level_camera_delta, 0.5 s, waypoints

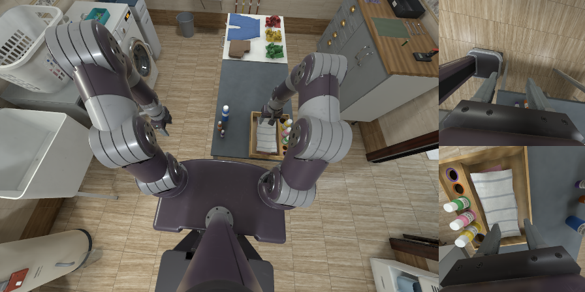R 266 725 428, 1 100 -1, -100 1 9, 50. L -264 660 354, 0 100 0, 10 0 99, 60. Base. Camera 1712, 0 93 36, 100 0 0

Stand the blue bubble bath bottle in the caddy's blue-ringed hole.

R322497596500500500503 L500500500500500500500 B500500500
